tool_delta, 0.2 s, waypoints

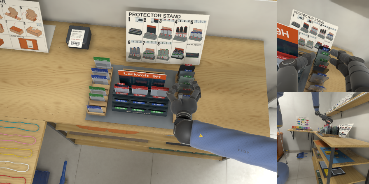R 209 1110 456, 14 42 90, 96 -26 -2, 44, tips 0 -34 176, 15 32 178, -15 33 178. Base. Camera 2200, 0 93 36, 100 0 0

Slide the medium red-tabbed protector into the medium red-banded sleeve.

R465512525500501501499t500500500i500500500m500500500 B500500500
